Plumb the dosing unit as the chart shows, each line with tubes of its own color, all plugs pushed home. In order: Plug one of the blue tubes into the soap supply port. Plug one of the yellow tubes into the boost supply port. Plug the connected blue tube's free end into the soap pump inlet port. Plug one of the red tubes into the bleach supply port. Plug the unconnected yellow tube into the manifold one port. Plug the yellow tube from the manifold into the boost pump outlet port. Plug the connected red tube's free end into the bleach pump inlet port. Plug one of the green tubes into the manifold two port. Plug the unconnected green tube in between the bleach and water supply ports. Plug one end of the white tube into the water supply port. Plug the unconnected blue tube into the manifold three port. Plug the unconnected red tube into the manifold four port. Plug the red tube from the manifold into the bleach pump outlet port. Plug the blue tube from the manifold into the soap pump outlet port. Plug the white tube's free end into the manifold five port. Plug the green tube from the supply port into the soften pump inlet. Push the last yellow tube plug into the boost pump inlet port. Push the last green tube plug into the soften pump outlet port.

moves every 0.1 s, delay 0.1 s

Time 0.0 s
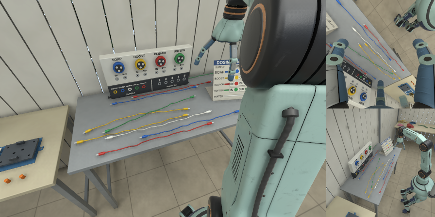C543 R548564375499600499424499436142t500418647i571541647m429541647e534515291 E460543

hold
B503498497
B512493488
B524486475
B535479464
B544473455
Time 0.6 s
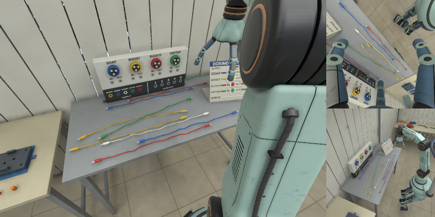C543 R548564375499600500424499436142t500418647i571541647m429541647e534515289 E460543

B549469450
B551467447
B551467446
B547470450
B542473455
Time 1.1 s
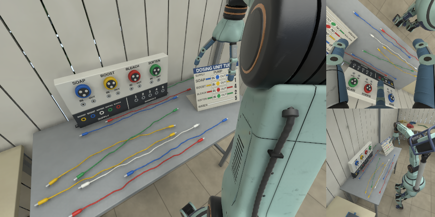C543 R549565375499600499424499436142t500418647i571541647m429541647e535515287 E460543

B534479464
B523486476
B512493488
hold
hold
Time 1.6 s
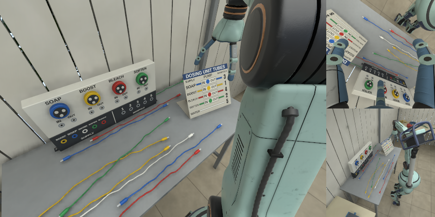C543 R549565375499600499424499436142t500418647i571541647m429541647e534515290 E460543

hold
hold
hold
hold
hold
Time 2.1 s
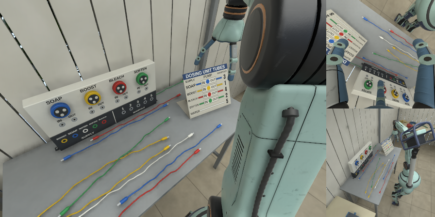C543 R548564375499600499424499436142t500418647i571541647m429541647e534515290 E460543

E503501
E522504
E552509
E584515
E604518
E604518
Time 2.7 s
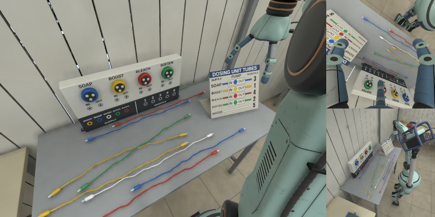C545 R581564360499600499411499455142t500418647i571541647m429541647e547514281 E474545

E584515
hold
hold
hold
hold
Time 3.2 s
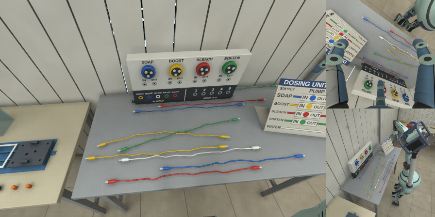C549 R620562325499600500401499488142t500418647i571541647m429541647e562513262 E494549

hold
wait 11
R492505504t500508500i493496500m507496500
R482511508t500512500i490494500m510494500
R472516513500499500500t500511500i490495500m510495500
R465519516500498500500t500508499i491495499m509495499
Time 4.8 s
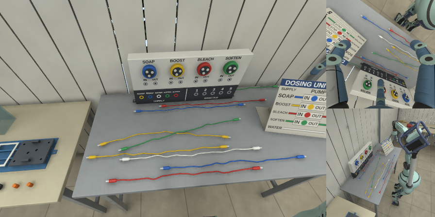C549 R617565326499600500401499489132t500426647i564537647m436537647e560512261 E494549

R461522518501497500500t500506500i491495500m509495500
R458524519501497499500t500505500i491494500m509494500
R457525520501497499500t500506500i490494500m510494500
R457525520501496500500t500507500i490494500m510494500
R457525520501496500500t500508500i490494500m510494500
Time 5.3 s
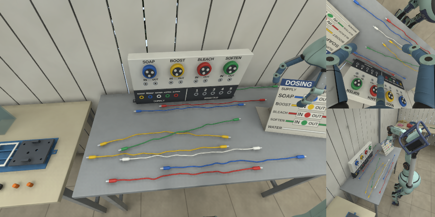C549 R598576334501600500401501485106t500436647i552530647m449530647e554511258 E494549

R458524520501496500500t500508500i490494500m510494500
R457525520501495500500t500508500i490494500m510494500
R456525520501495500500t500508500i489494500m511494500
R456525520501495500500t500508500i489494500m511494500
R458525520502495499500t500512500i489494500m511494500
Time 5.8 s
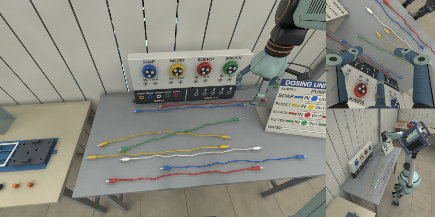C549 R574589345502600501403502476074t500448647i536521647m464521647e552512262 E494549

R458525520502495499500t500512500i489494500m511494500
R457525520501495500500t500512500i495497500m505497500
R456525520501494500500t500512500i495497500m505497500
R456525521501494500500t500513500
R457524520502495500500t500503499i494496498m506496498
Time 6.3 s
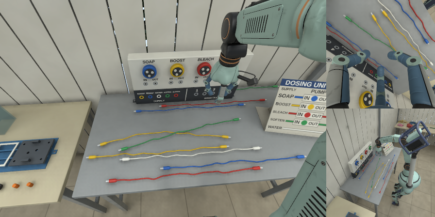C549 R551603355505600502406505467042t500466647i523513647m477513647e549515272 E494549

R457525520502495500500t500511495i484491492m516491492
R457525520501494499500t500505499i495497498m505497498
R458525520501495499500t500511497i491495496m509495496
R457525520501495500500t500498503i509505504m491505504
R457525520502495500500
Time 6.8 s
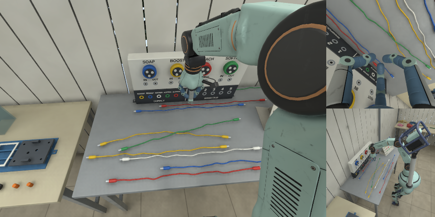C549 R524618367507600504410508457014t500481644i511506643m489506643e541523285 E494549

R457525520502495500500
R457525520501495500500
R458525520501495500500
R457525520502496500500
R457525520502496500500
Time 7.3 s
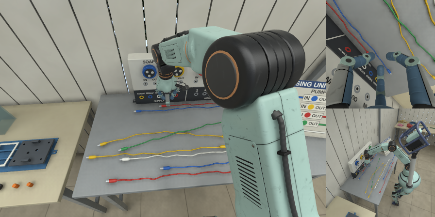C549 R503630376507600506414510449029t500477647i519511646m481511646e528536299 E494549

R458525520501496500500
R458526520501497500500
R459526519502497500500
R465525516
R473523513501498500500
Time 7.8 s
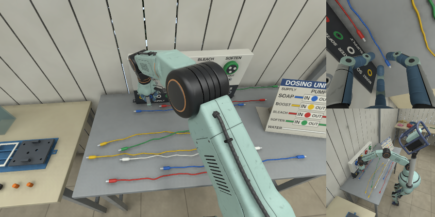C549 R477646387508599509418512443029t500477647i520511646m480511646e514556310 E494549

R484521509
R492519505
R497511502
hold
R501500500
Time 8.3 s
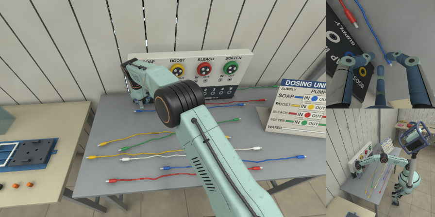C549 R469656391508599509419512442029t500477647i520511646m480511646e508570314 E494549

hold
R500502500
R499510501500501500500
R499519503
R499522504
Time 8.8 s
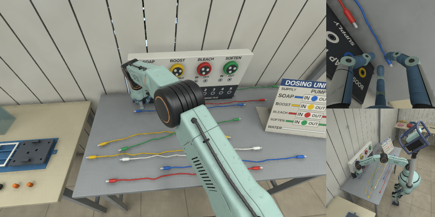C549 R469658391508599509419512442029t500477647i520511646m480511646e508571315 E494549

R499521503500501501500
R500518501
R501514500
R501507500
R500502500
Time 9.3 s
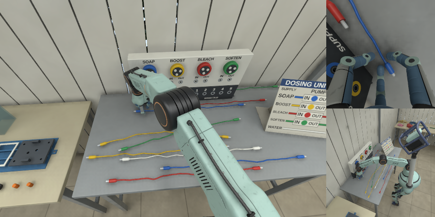C549 R469668392507599509418511443029t500477647i520511646m480511646e507577316 E494549

hold
hold
R500502500t500506500i497498501m504498500
R500503501
R500503501t500506500i497498501m504498500
R500504501t500506499i496498500m504498500
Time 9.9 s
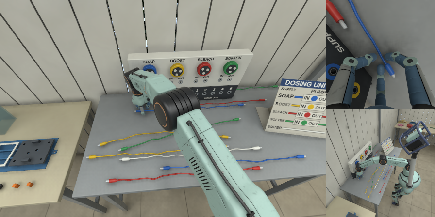C549 R469669393507599509418511443021t500482647i516509646m483510646e507578317 E494549

R499504500t500506500m504498500
Rt500505500i497499501m504498500
R499503500t500505500i497499501m504498500
R499503500t500505500i497499501m504498501
Rt500506500i497499501m504498501
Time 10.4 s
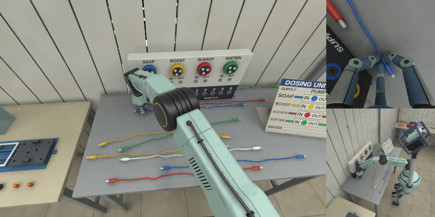C549 R468669393507599509418511443009t500490647i512506646m488506646e507578317 E494549

R498504500t500507499i496499500m505498500
Rt500508499i495498500m506497500
R499504500t500503498i499500500m506497499
R499503500m507496499
R499501500m508496498
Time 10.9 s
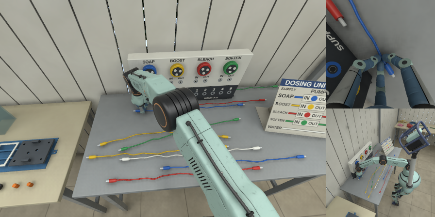C549 R468668393507599510418511443004t500492649i511506648m491505648e506578317 E494549

R500496499m508496498
R500491499t500507497i491497496m508496495
R500486500t500512494i484493492m514492490
R500484500t500515492i479490488m518489486
R500489500
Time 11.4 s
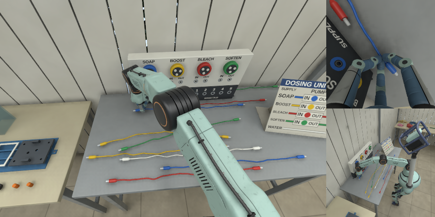C549 R467665393507599509418511443001t500494647i512505647m495503648e507576316 E494549

hold
R500500500
hold
R500498500
R501490498
R502481494500501500500
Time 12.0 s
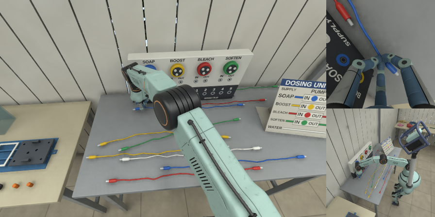C549 R468661392507599509418511443000t500494647i511505647m495503648e507575316 E494549

R503476487500507500500
R505476481499513501500
R506480479499516502500
R506484480499518502500
R505487481498518501500
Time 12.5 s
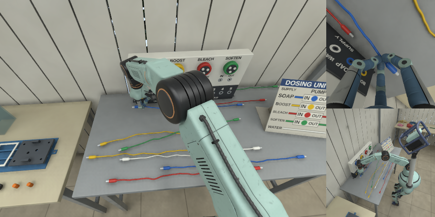C549 R470650384507599508408509461000t500494647i511504647m495503648e510560311 E494549

R505488482498518501500
R505489483499518502500
R505490484499518502500
R506491484499518502500
R506491484499519502500t500514492
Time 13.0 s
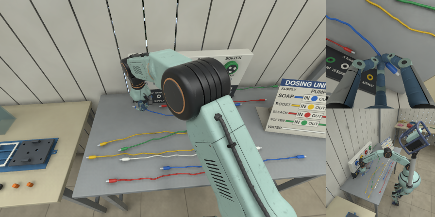C549 R473644374506600504400506494000t500494647i511504647m495504648e513549305 E494549

R505492485500518502500
R505492485500518502500
R506493484500518502500
R507494485500518502500
R509497487500518502500
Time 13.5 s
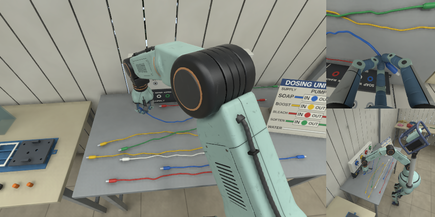C549 R476639366503600503404502529000t500495647i511504647m495504648e517540299 E494549

R511502491500519502500
R511507499500518501500
R508510508500518501500
R505511513500518502500
R504512516501518502500
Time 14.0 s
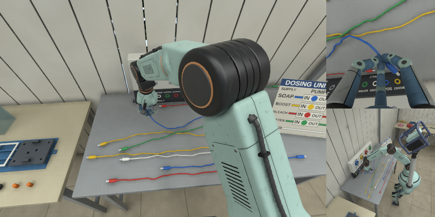C549 R481642365501600502420499560000t500495647i511504647m495504648e520537298 E494549

R503512516502518502500
R503512516502518501500
R502514518501519501500
R501516520502518502500
R500518522502516501500
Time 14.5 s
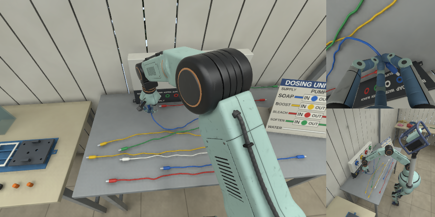C549 R482649375500600504445496584000t500495647i511504647m495504648e520544304 E494549

R499519523502513501500
R498517521501507501500
R499513517
R500507509
R500503503
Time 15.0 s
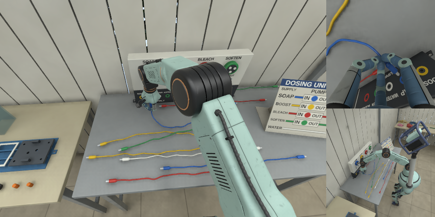C549 R482658385499600506459495591000t500495647i511504647m495504648e518555311 E494549

R499500500501500500500
hold
hold
R499499507500502500500
R498499514500503500500
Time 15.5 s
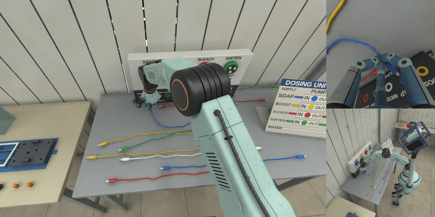C549 R481658386499600507459494591000t500495647i511504647m495504648e518556312 E494549

R498501515
R498501513500502500500
R499501509
R501501506
R501502504
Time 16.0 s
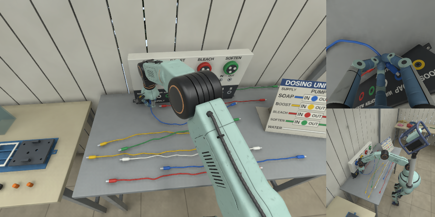C549 R480658392500600506462494592000t500495647i511504647m495504648e517563315 E494549

R501502504501500501500
R500500502503502501500
R500497500505504501500
R499496500506504501500
R499496500507504501500
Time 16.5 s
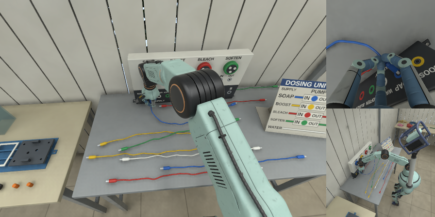C549 R481658393499599510465490593000t500495647i511504647m495504648e517562315 E494549

R499496500507505501500
R499496500506505502500
R499498503
R499499505
R499500506
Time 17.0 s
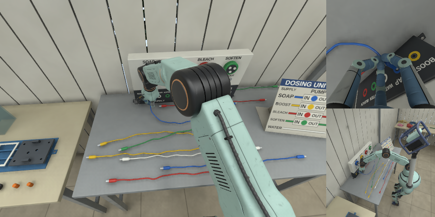C549 R480657394498598520472480594000t500495647i511503647m495503648e518556312 E494549

R499500506
hold
hold
R499499505t500517490i479491486m521488484
R499499508t500524484i472487478m528484475
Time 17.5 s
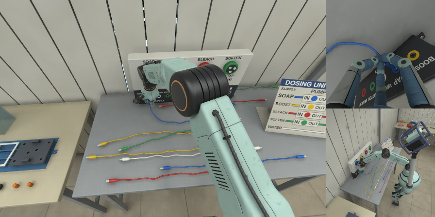C549 R480657395498598520472480594000t500494647i511503647m495503648e517558313 E494549

R499500509i471487477m529483474
R499500510i471487477
R499499511t500525484
R499499511
R499500510
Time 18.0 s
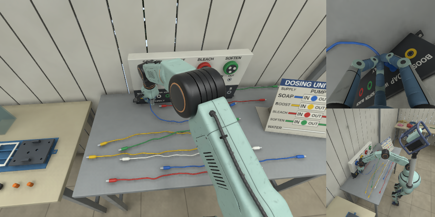C549 R479657398498598520472481594000t500493647i510501646m495501647e517560314 E494549

R500500510
Rm530485474
R500500508t500526483
R500500504
R501500500
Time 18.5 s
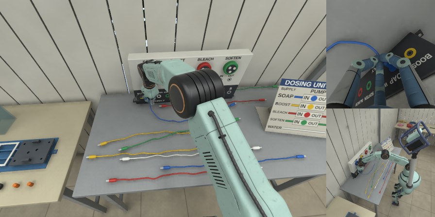C549 R479657399498598519472481594000t500493647i510500646m494501647e517562315 E494549

R501500496
R501500494
R501500495
hold
hold
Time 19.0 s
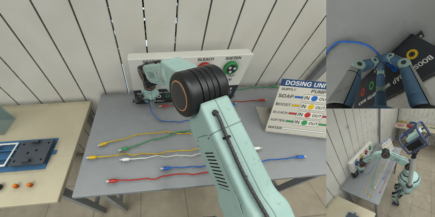C549 R480657396498598520472480594000t500495647i510503646m495503647e517558313 E494549

hold
Rt500520486i474488480m526485477
Rt500505494i487496491m511493489
Rt500488499i504505498m492504497
Rt500484500i510508500m486508499
Rt500480502i510509501m484508501
Rt500483503m490505502
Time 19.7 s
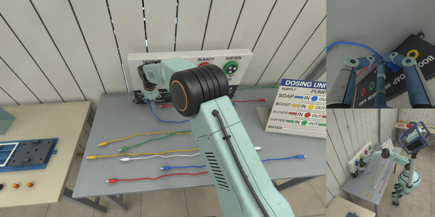C549 R480657395498598520472480594017t500484645i516508645m486508645e517558313 E494549

Rt500489502i503502501
Rt500494501i500500501
Ri499499500
Rt500501500
Rt500502500
Rt500504500
Rt500504500
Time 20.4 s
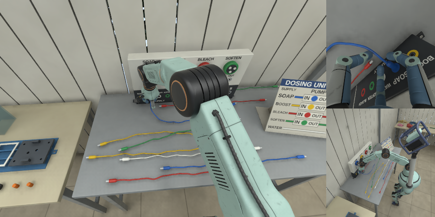C549 R480657395498598520472480594034t500472647i520511647m480511646e517558313 E494549

R500495497t500505499
R500487492
R497478484500497500500t500503499
R493473476499491500500t500501500
R488474471498486499500
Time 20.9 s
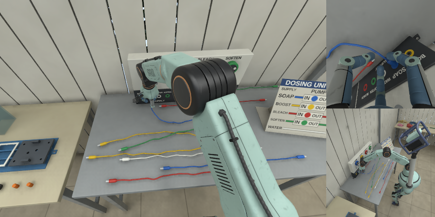C549 R479650390497598520469480593030t500477646i520511647m480511646e518552309 E494549

R483482471498484499500
R479488472498482499500
R480493474497482499500
R481495476497482499500
R481497477498481499500
